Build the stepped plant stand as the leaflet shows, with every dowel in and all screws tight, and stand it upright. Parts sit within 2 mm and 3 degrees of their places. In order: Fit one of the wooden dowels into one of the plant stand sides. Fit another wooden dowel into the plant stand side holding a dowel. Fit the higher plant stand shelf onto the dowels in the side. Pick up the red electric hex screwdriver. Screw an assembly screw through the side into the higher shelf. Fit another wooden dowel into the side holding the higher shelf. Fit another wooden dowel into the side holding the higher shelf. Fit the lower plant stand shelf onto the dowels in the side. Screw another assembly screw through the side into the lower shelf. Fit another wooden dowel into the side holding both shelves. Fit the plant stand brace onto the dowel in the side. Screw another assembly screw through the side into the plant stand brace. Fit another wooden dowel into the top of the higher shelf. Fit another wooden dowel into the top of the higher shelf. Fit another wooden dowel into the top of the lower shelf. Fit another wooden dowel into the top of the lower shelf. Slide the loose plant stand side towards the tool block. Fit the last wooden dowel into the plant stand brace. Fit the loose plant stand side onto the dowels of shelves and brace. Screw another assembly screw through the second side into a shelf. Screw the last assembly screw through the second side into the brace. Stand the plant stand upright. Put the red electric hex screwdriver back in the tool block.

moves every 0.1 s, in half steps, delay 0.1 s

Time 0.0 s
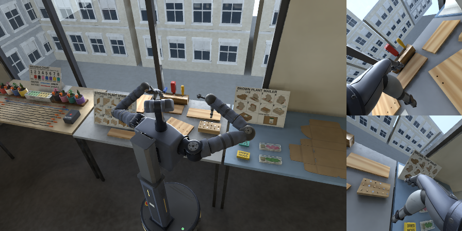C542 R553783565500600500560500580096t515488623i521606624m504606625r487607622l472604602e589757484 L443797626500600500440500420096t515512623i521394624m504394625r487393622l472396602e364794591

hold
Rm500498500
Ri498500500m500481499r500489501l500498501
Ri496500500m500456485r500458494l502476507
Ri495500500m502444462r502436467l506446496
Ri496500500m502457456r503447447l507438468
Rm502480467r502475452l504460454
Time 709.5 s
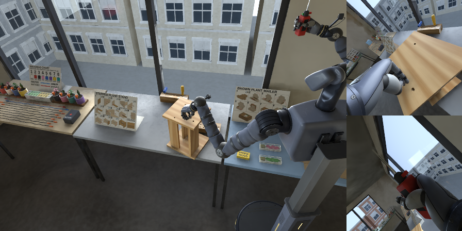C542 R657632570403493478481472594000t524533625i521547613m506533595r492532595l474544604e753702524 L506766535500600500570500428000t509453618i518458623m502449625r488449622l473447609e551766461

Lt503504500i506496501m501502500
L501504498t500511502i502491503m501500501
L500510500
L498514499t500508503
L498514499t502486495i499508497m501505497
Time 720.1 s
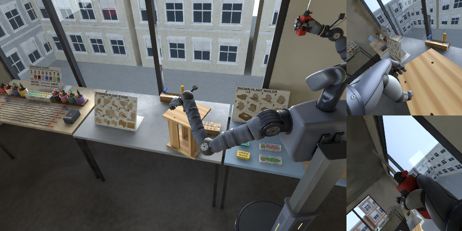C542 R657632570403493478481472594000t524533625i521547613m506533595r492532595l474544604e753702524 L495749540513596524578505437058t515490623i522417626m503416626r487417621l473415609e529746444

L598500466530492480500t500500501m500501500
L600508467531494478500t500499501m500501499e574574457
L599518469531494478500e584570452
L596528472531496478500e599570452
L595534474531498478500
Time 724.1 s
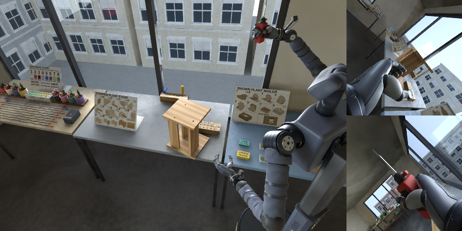C542 R591632548426493433437472573000t524533625i521547613m506533595r492532595l474544604e694701555 L553793465510500599599501490056t515488624i521417626m504417625r487417621l473415609e593755348

B493499582
L501500497 B492499584
B492499586
B492499586
B492499586
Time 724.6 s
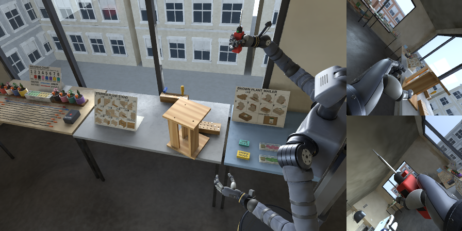C542 R560632518450493414418472550000t524533625i521547613m506533595r492532595l474544604e655701557 L549794427478500598598501522056t515488624i521417626m504417625r487417621l473415609e624755329

B492499585
B492499585
B493499584
B493499582
B493499579
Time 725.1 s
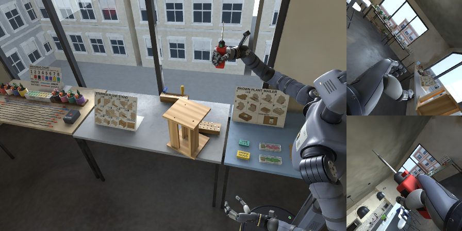C542 R538632480480493402406472521000t524533625i521547613m506533595r492532595l474544604e617701547 L557794390449500586586501551056t515488624i521417626m504417625r487417621l473415609e659755321

B493499577
B493499574
B493499570
B494499566
B495499562
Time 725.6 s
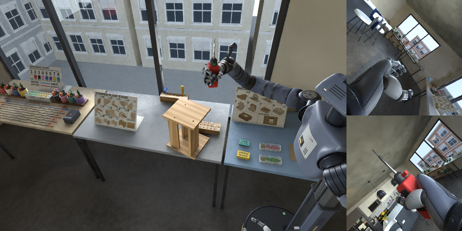C542 R531632442508493401404472495000t524533625i521547613m506533595r492532595l474544604e588701529 L573794361427500568568501573056t515488624i521417626m504417625r487417621l473415609e690755322

L499498502 B495499557
B496499552
B496499547
R503498503 B496500542
B497500536
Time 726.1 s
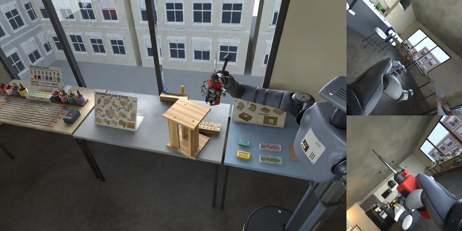C542 R531632417526493404407472477000t524533625i521547613m506533595r492532595l474544604e574701515 L588793345415500553553501585056t515488624i521417626m504417625r487417621l473415609e707755327

L501500503 B498500530
B498500524
B498500518
R500500504 L499500502500502500500 B499500511
B500500505
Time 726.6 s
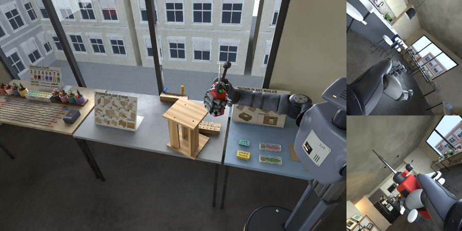C542 R534632402536493407410472467000t524533625i521547613m506533595r492532595l474544604e565702504 L598793337410500544544500590056t515488624i521417626m504417625r487417621l473415609e719755332

B505500501
R500498500 B513500500
B523500501
B533500502
B542500503
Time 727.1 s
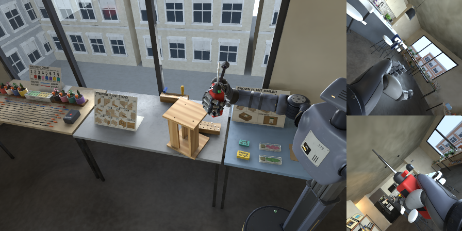C542 R529632401536493407410471467000t524533625i521547613m506533595r492532595l474544604e557701502 L592793336410500545545501590056t515488624i521417626m504417625r487417621l473415609e709755330

B549500503
B556500502
B562500501
B566500501
B568500501
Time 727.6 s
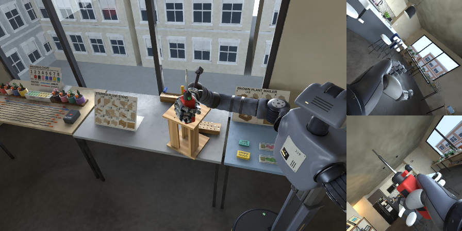C542 R499632394537493407410472467000t524533625i521547613m506533595r492532595l474544604e526702495 L563793329410500544544501590056t515488624i521417626m504417625r487417621l473415609e680755323

B569500501
B568500501
B566500501
B563500500
B558500500
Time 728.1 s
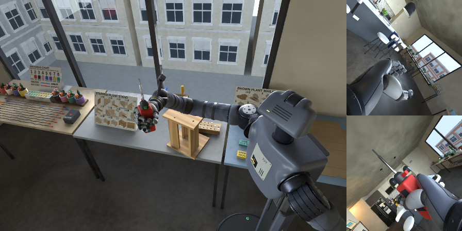C542 R463632386537493407410472467000t524533625i521547613m506533595r492532595l474544604e491702487 L527794321410500544544500590056t515488624i521417626m504417625r487417621l473415609e645755316

B552500500
B544500501
L504498500 B536500501
B527500500
B517500500
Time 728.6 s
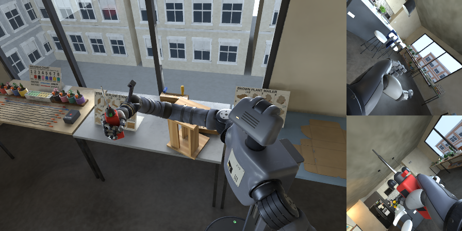C542 R438633380537493407410472466000t524533625i521547613m506533595r492532595l474544604e469702482 L503794315410501544544500590056t515488624i521417626m504417625r487417621l473415609e623755311

hold
B501500496
B501500489
B502500482
B503500476
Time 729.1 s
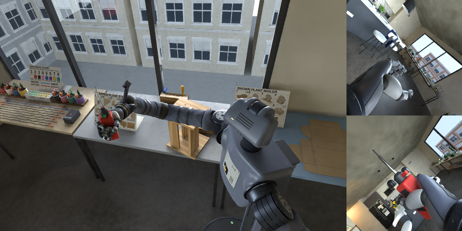C542 R437632380536493407410472467000t524533625i521547613m506533595r492532595l474544604e468702482 L500793315411500545545501589056t515488624i521417626m504417625r487417621l473415609e620755310

R492502502 B504500471
B505500465
R503498504 B506500460
B507500455
L501498503 B507500450
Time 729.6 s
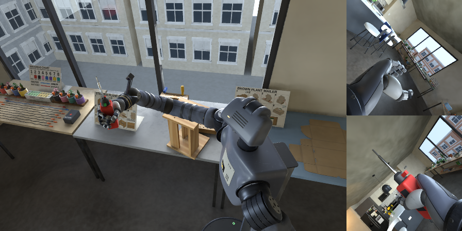C542 R432632399524493403406472479000t524533625i521547613m506533595r492532595l474544604e479702497 L487793325417500556556500583056t515488624i521417626m504417625r487417621l473415609e603755303

B508500444
B509500439
R501498503 B510499435
B510499431
R504498503 B511499428
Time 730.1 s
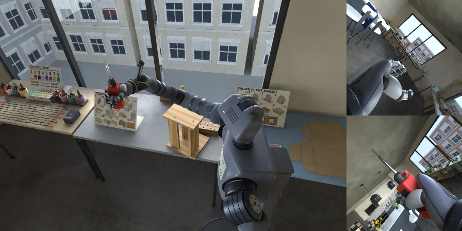C542 R431632429501493400404472501000t524533625i521547613m506533595r492532595l474544604e499702516 L468793346432500573573500568056t515488624i521417626m504417625r487417621l473415609e576755299

B511499425
B512499422
L500500500 B512499420
B513499418
B513499416
